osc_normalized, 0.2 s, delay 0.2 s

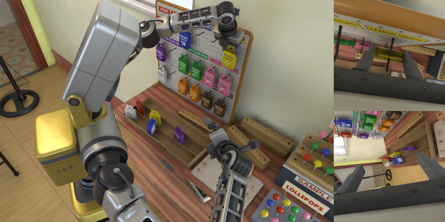R 405 -126 355, 23 85 -47, 26 -52 -81, 110. L 656 184 447, 40 18 -90, 40 -92 0, 54. Base. Camera 62 -569 1002, 26 66 -70, 92 -38 -1

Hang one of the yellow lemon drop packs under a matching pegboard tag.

[0.000, 0.000, 0.000, 0.000, 0.000, 0.000, -1.00, 0.000, 0.000, 0.000, 0.000, 0.000, 0.000, -0.21, 0.000, 0.000, 0.000]
